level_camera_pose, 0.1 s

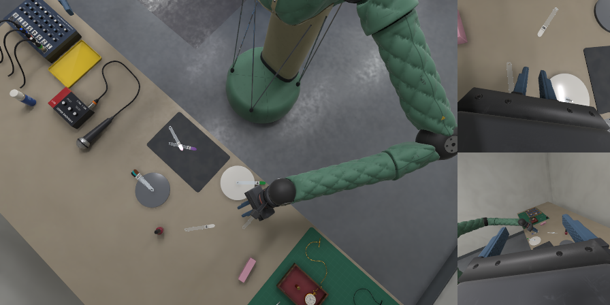R -317 533 476, 50 7 -86, -86 3 -50, 110. L 62 1011 -24, -56 77 -30, -48 -1 88, 22. Camera 1071, 1 98 19, 100 -1 0
R421633369550507414414503450110 L516753244444577470452499588022

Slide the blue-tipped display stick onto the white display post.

L517755233452577458434500575022
